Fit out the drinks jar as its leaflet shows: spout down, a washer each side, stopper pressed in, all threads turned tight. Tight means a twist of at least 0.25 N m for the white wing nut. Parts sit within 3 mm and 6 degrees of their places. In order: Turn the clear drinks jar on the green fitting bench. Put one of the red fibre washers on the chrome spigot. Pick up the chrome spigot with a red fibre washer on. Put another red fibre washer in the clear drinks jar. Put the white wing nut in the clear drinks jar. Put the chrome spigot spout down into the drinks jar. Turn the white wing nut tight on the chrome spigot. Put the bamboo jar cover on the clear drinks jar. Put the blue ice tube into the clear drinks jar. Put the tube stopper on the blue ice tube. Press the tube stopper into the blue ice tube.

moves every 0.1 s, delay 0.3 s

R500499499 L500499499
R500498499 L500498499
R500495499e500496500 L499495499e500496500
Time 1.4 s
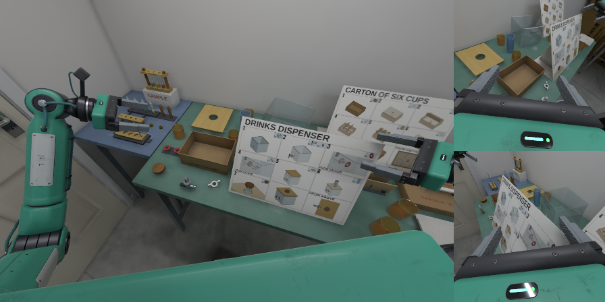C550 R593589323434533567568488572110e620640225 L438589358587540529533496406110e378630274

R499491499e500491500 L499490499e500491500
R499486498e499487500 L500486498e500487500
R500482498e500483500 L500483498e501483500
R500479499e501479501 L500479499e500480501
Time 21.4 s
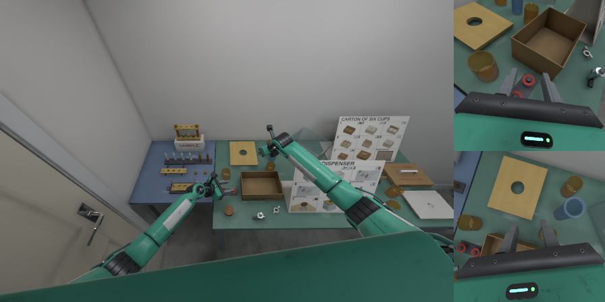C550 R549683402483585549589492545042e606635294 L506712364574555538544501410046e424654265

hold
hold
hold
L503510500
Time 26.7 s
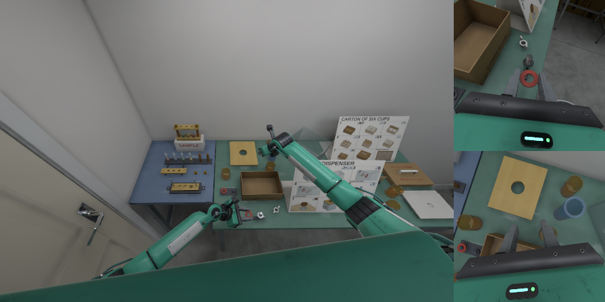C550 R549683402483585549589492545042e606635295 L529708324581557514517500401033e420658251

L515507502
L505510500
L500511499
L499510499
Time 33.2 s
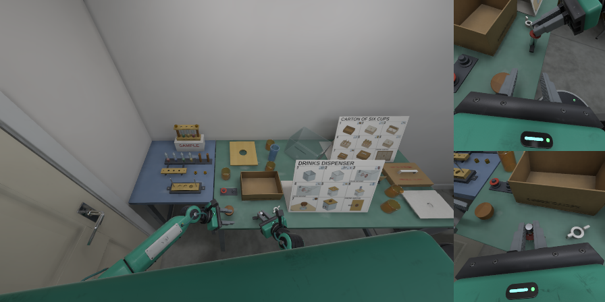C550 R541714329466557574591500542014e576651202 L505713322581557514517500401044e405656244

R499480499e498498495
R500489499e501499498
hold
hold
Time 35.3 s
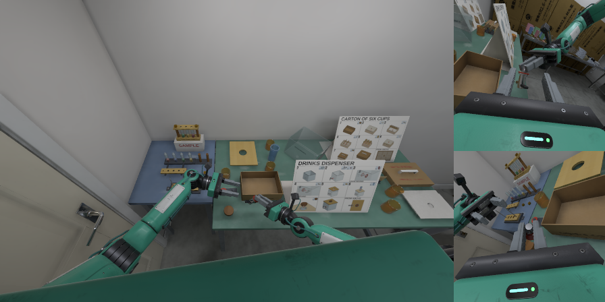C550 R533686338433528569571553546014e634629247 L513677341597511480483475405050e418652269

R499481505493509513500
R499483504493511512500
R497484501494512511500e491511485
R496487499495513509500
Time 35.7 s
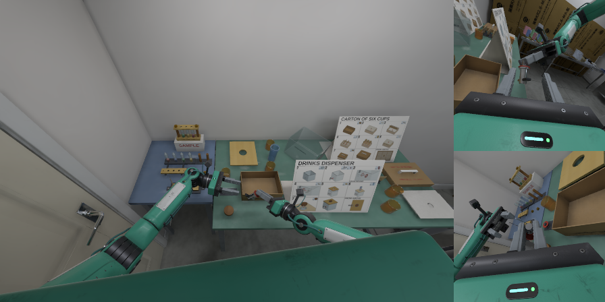C550 R534679341433523571560573533014e637625252 L513676342597509479482475405050e419651270

R495491497495511507500
R496494497497509505500 L499500499
R498497497499505502500
L499499499
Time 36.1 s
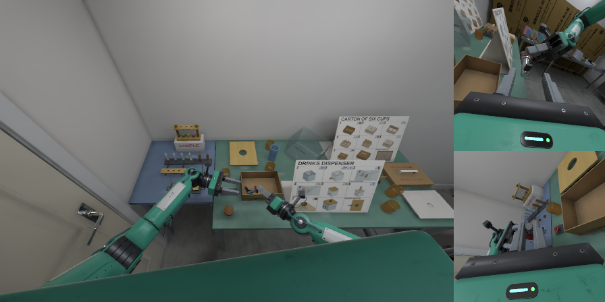C550 R533673342443520580551585515014e634630245 L513676342597509479482475405050e419651270

R499499499500500500500
R499499499
hold
hold
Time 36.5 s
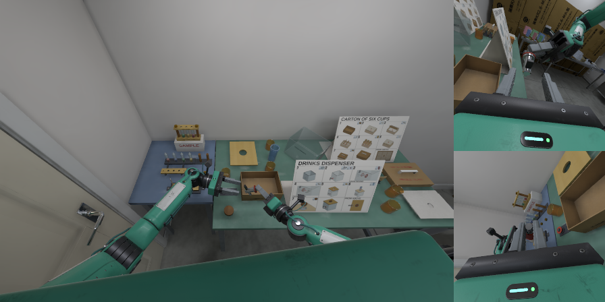C550 R533671341449520584548587508014e632631244 L513676342597509479482475405050e419651270

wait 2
R499498498
L498498499
hold
L499499498
hold
R499499499 L506500498501500501496
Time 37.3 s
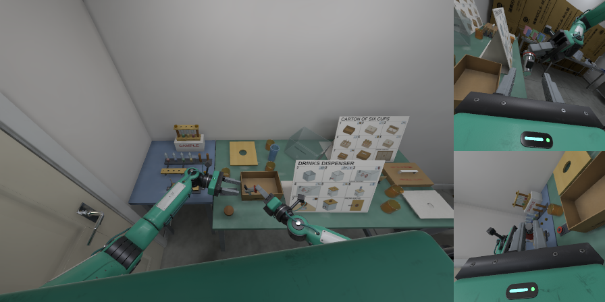C550 R532671341449520584548587508014e632631244 L513676342597509479482475405050e419651270

L517501497502499502500
L524502495503499502500
L524502494
L520502496501500501500
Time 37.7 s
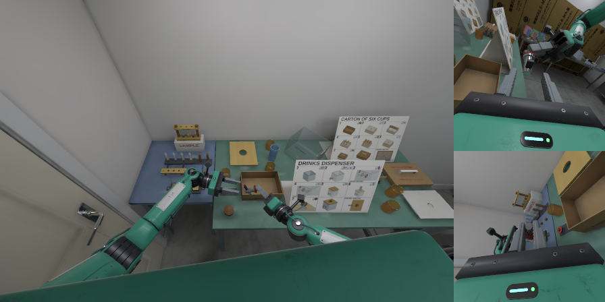C550 R532671341449520584548587508014e632631244 L514676342597510480482476405046e420651270

L517502496
L512501496
hold
L500499498
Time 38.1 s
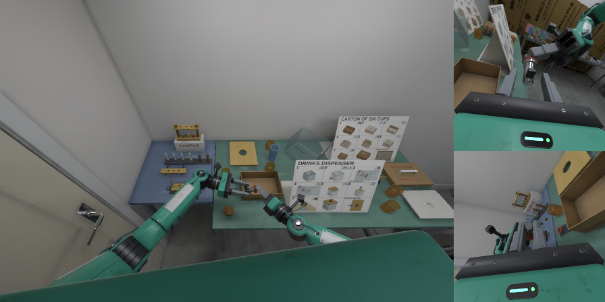C550 R532671341449520584548587508014e632631244 L525678340597513480483478404046e426652271

L499498499500500500460
L499499499500500500460
L499499499501500500468
hold
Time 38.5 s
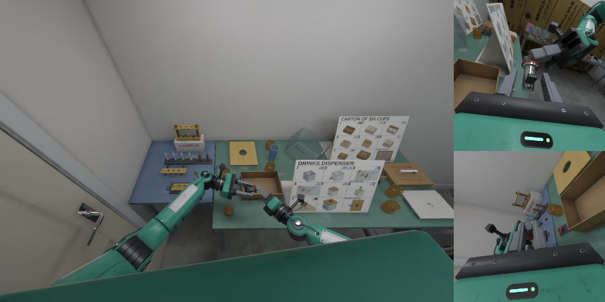C550 R532671341449520584548587508014e632631244 L528678339597513481484478404046e427652271

hold
hold
R499499499500500500530
hold
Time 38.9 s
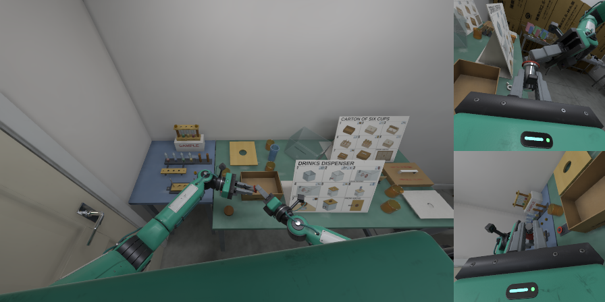C550 R532671341449520584548587509014e632631244 L528678339597513481484479404020e427652271

hold
hold
R503498493
R510495482
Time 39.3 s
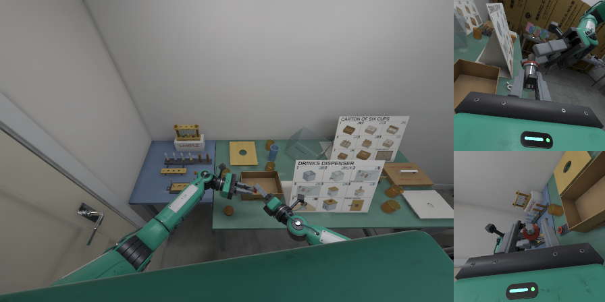C550 R532671341449520584548588509044e632631244 L528678339597513481484479404020e427652271

R514493475
R515493472
R511495479
R504497491
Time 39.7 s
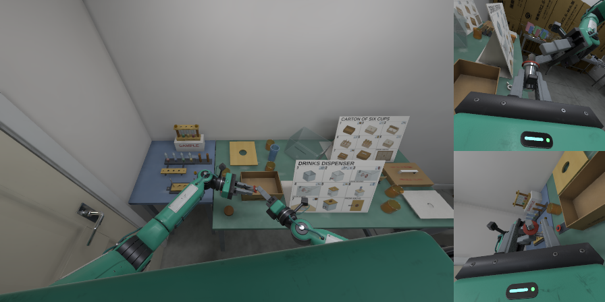C550 R535670336449520584548587508044e634629241 L528678339597513481484479404020e427652271

R499498498 L499493503
L498480509499499499500
R499499499 L498466511
L499453507501499500500e492496507
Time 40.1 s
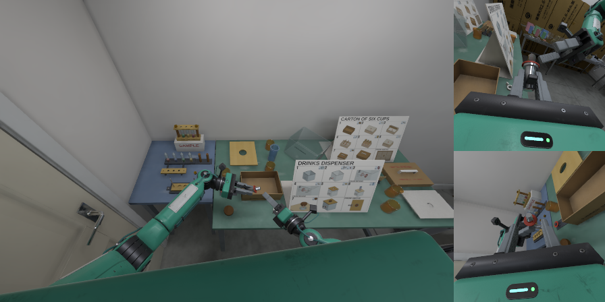C550 R539668330449520584548587508044e639623237 L527678340597513481484479404020e427652271

L500445502501500500500
L500444499
R496499500498498503500 L500444496
R490499502494494508500 L499445493
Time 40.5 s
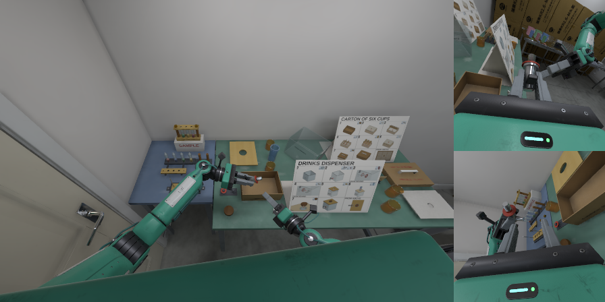C550 R539668330449520584548587508044e639623236 L528661343597513482485479403020e424650274

R486499503491492512500 L498450492500501499500
R485500503489492514500 L498459491
R484501504489494514500 L498472492
R484503505489496514500 L499488495
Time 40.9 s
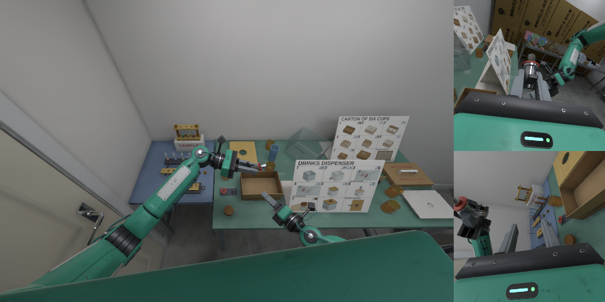C550 R536668331442520579540592506044e639623238 L528637342597513481485479404020e419647278

R484505506489498514500 L499497498
R483507508489501514500
R483509510488502514500
R484510510487503514500
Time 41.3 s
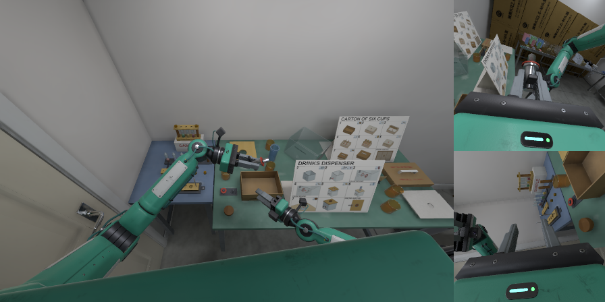C550 R530670333432519571519598492044e637625242 L528628340597513481484478404020e416645281

R485511511487504513500
R485512512487504512500
R485513513487504512500
R485514514486504511500
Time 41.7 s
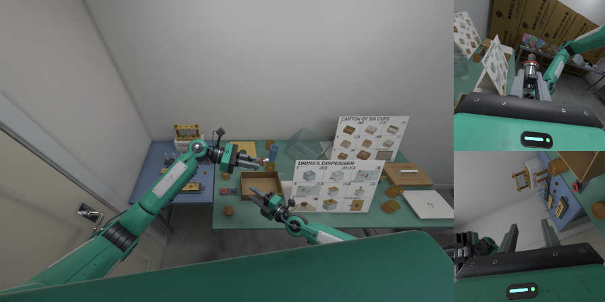C550 R523674338430517570497596473044e632631248 L528628340597512481484478404020e416645280

R485514516486504511500
R486514517486503511500
R486514518485502511500
R487514519485502511500
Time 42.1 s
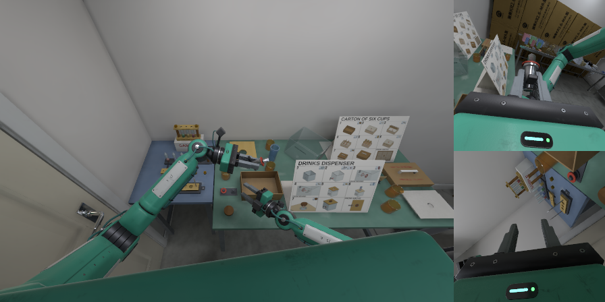C550 R516680345431519570477586454044e624638252 L528628339597512481484478404020e416645280

R487513519485502510500
R487513518485502510500e486505523
R487512517485503511500e488502526
R488512517486504510500e484504521
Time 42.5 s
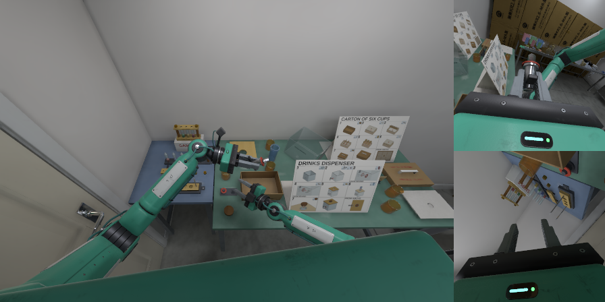C550 R510687354430523567460566436044e615644260 L528628339597512481484478404020e416645280

R487511516486505510500e482506516 Le503501500
R488511514486506509500e486502521
R489511513486508508500
R489511511486509508500
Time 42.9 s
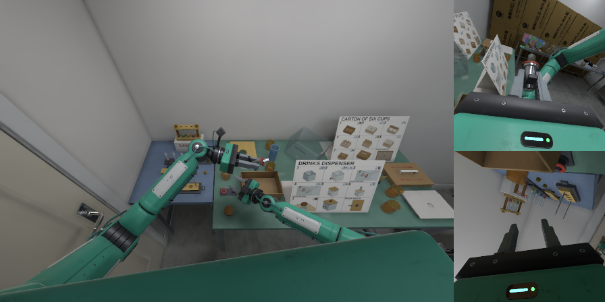C550 R505692361429526566449545427044e610645267 L528628339597512481484479404020e416645280

R490511509486511506500
R490512505487512505500
R492513502488513503500
R491514498488514502500
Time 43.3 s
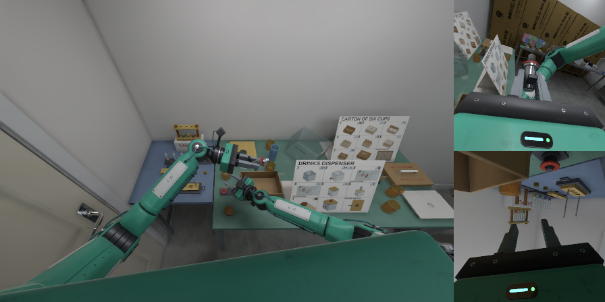C550 R499697367434531568435521427044e605645277 L528628339597512481484478404020e417645280

R492514496489515500500e483502512
R492516492490515499500e481505507
R493514491491514498500
R496512491493512498500
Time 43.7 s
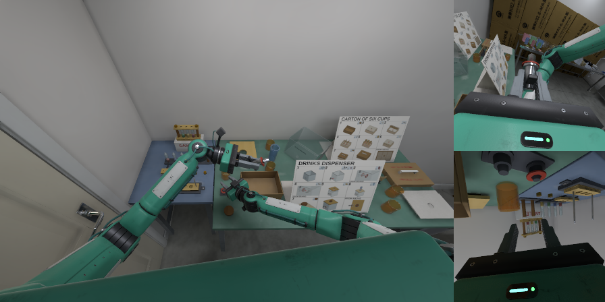C550 R496704368447542574420504440044e600644285 L528628339597512481484479404020e417646280

R498508493496508498500
R499503496498504499500
hold
hold
